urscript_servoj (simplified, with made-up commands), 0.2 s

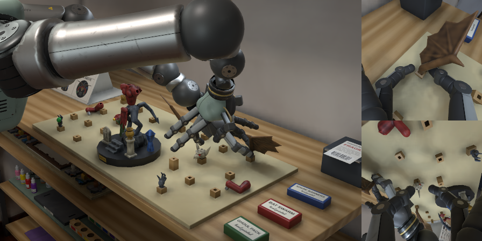R joints 118 60 -124 111 -57 16 -18, 522 -265 127, 11 33 -94, -94 34 0, 24, tips 0 -22 145, 23 102 129, 0 20 146, -23 102 129. L joints 86 -10 -120 57 -14 -4 -161, 679 -267 47, 44 -63 -64, -82 -57 0, 24, tips 0 22 145, 23 -103 129, 0 -20 147, -23 -103 129. Torso joints 713. Base. Camera -264 -1044 638, 61 69 -39, 75 -66 0
right: servoj([2.0518, 1.0473, -2.1701, 1.9333, -0.9880, 0.2795, -0.3159])
right: rq_move(207)
right: set_thumb([0.000, -0.022, 0.145])
right: set_index([0.023, 0.102, 0.129])
right: set_middle([0.000, 0.020, 0.146])
right: set_ring([-0.023, 0.102, 0.129])
left: servoj([1.5016, -0.1719, -2.1020, 0.9909, -0.2507, -0.0651, -2.8031])
left: rq_move(206)
left: set_thumb([0.000, 0.022, 0.145])
left: set_index([0.023, -0.103, 0.129])
left: set_middle([0.000, -0.020, 0.147])
left: set_ring([-0.023, -0.103, 0.129])
set_torso([0.713])
set_base([0.000, 0.000, 0.0000])

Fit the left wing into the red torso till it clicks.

right: rq_move(206)
right: set_index([0.023, 0.103, 0.129])
left: servoj([1.5023, -0.1707, -2.1019, 0.9930, -0.2504, -0.0674, -2.8027])
left: rq_move(221)
left: set_thumb([0.000, 0.017, 0.145])
left: set_middle([0.000, -0.015, 0.147])
set_base([0.000, 0.000, -0.0001])
